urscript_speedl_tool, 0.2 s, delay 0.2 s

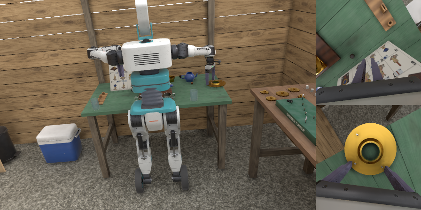R 416 856 2130, 0 100 0, -58 0 -81, 120. L -415 721 2146, 0 100 0, -86 0 50, 19. Base. Camera 1619, -4 45 89, 100 10 0

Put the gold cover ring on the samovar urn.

speedl(in_tool([0.000, 0.000, 0.000, 0.00, 0.00, 0.00]), a=5) # right
rq_move(71) # right
speedl(in_tool([0.000, 0.000, 0.000, 0.00, 0.00, 0.00]), a=5) # left
rq_move(218) # left
set_base([0.000, 0.000, 0.00])
